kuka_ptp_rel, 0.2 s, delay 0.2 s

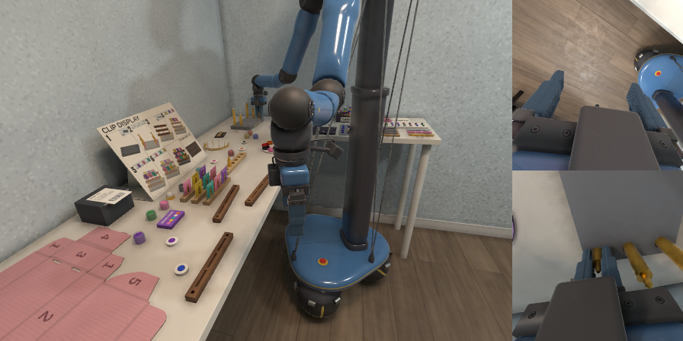R joints 59 24 64 0 -87 -124, 333 -640 44, 0 0 -100, 90 -43 0, 15. L joints 64 27 77 0 -104 -64, 307 677 146, 0 0 -100, 0 -100 0, 94. Torso joints 773. Base. Camera 373 1142 473, 1 -90 -43, -100 3 -7

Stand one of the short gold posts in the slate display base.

R: PTP_REL {A1 0.00, A2 -0.03, A3 0.06, A4 0.00, A5 -0.02, A6 0.00}
R: GRIP(26.6)
